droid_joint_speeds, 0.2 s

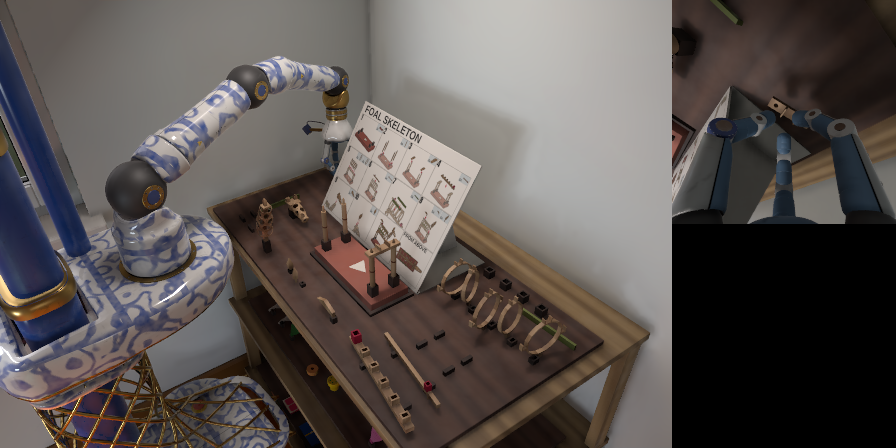R joints -15 67 -1 45 -5 77 11, 647 126 81, -13 -13 -98, 99 7 -14, 24, tips 0 -20 146, 17 10 147, -17 10 147. Torso joints 508. Base. Camera -167 -955 833, 48 66 -57, 78 -62 -6

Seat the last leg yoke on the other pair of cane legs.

[0.04, 0.11, 0.00, -0.15, 0.00, 0.04, -0.04, 0.83, 0.000, 0.000, 0.000, 0.000, 0.000, 0.000, 0.000, 0.000, 0.000, 0.000, 0.000, 0.000, 0.00]
